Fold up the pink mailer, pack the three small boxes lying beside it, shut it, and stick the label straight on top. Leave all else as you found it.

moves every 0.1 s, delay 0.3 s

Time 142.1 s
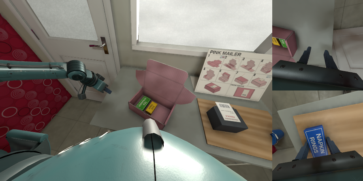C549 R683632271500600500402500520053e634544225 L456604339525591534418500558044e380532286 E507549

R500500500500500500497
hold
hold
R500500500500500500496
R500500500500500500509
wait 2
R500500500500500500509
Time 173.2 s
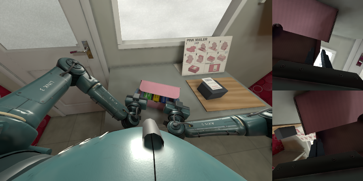C549 R557606328533518593406496534001e610570273 L505606339524518595403504523024e437555317 E507549

L484491505493513512540e451479486
L490488506493513513539e459476486
L495484506493513513500e472467489
L499481506492512512500e484457492
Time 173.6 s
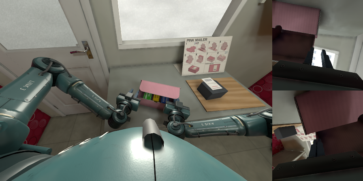C549 R557606328533518593406496534001e610570273 L497603337533530589407492537030e418551314 E507549

L501480506492512513500
L502480505493513513500
L501479505493512513500
L501480505492512513500e498462489
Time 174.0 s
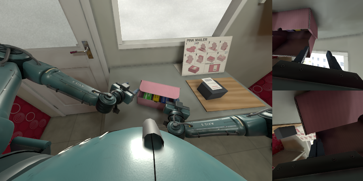C549 R557606328533518593406496534001e610570273 L494596340542547578419481556066e405536309 E507549

L504483504492512513500e504468492
L508488502493512512500e510472496
L513494499493512512500e519477501
L518498496492512513500e524483505
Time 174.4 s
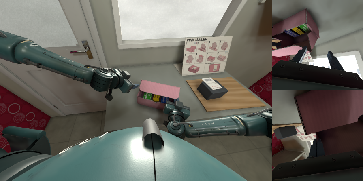C549 R557606328533518593406496534001e610570273 L495586342545563563436473572069e403518305 E507549

L521501495492513513500e529487508
L521502495492513513500
L520502494492513513500
L520501494493512513500
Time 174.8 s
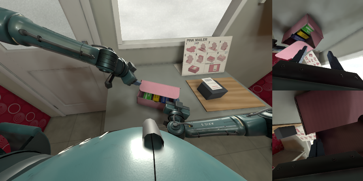C549 R557606328533518593406496534001e610570273 L501582342543577547456472585069e411508305 E507549

L521501494493512512500
L521502494492513512500
L521502495492513512500
L521501495493513512500
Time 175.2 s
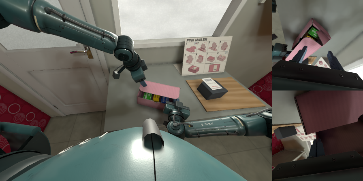C549 R557606328533518593406496534001e610570273 L510583340534589530479476595069e425504308 E507549

L521501494493513513500
L521501495493512513500
L521501495493512512500
L520503495494512511500e540510498
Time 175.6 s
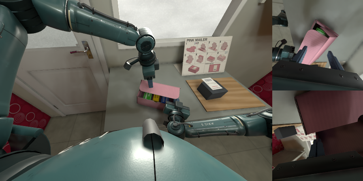C549 R557606328533518593406496534001e610570273 L520584338521597514502485599069e439507312 E507549

L515511496496508508500e531511498
L508522498498504504500e519514501
L502526500499502501500e509514503
L500524500
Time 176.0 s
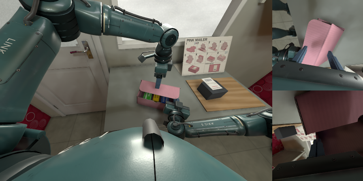C549 R557606328533518593406496534001e610570273 L529584335504600501522498597069e458512313 E507549

L500516500500500500500
hold
hold
hold
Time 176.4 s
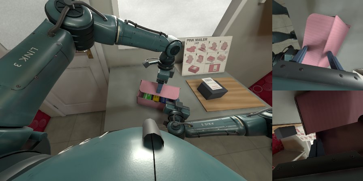C549 R557607328533518593406496534001e610570273 L531594335500600499526501596069e463518314 E507549

hold
R500497501500500500515
hold
hold
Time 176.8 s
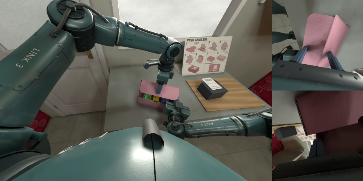C549 R557607328533518593406496534001e610571273 L531594335500600500526500596069e463518314 E507549

hold
hold
hold
R499502499
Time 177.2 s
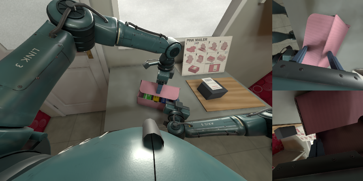C549 R557607328533518593406497534001e610570273 L531594335500600500526500596069e463518314 E507549

R497501491e500507496
R494500482e500514491
R494500476498500501500e502516486
R496500474495499501484e504513484
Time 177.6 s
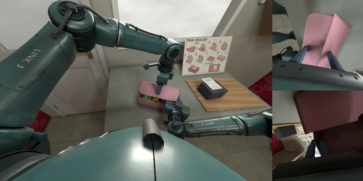C549 R557606328533517593406496534016e610570274 L531595335499600499526501596069e463519314 E507549

R502503480491498501500e510503485
R508506491488497502500
R511509502489498502500
R510512510492499501500
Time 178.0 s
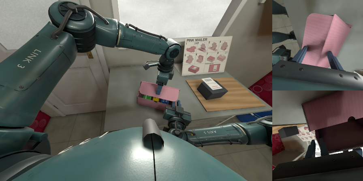C549 R555606319532521592406497534011e610576268 L531596335499600499526501596069e463519314 E507549

R506514510495499500500
R502514506
R501512502
R500508500
